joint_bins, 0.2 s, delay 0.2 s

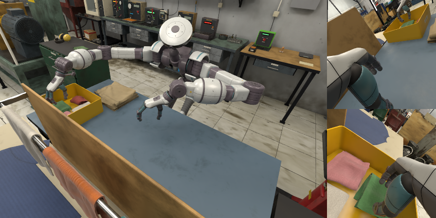R joints 124 57 -80 77 74 -64 23, 930 -452 98, -2 1 -100, 100 -1 -2, 56, tips 22 20 153, 30 96 155, 6 97 155. L joints 140 68 -95 118 88 -48 15, 718 209 160, 13 -12 -99, -76 63 -17, 93, tips 21 -1 153, 30 -114 155, 5 -114 155. Torso joints 267. Base. Camera 1314 715 825, -65 -45 -61, -60 80 5

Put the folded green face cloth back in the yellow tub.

133 127 131 130 129 116 131 138 128 126 128 128 129 128 128 129 128 128 128 128 128 128 128 128 198 128 128 128 128 128 128 128 128 128 128 128 128 128
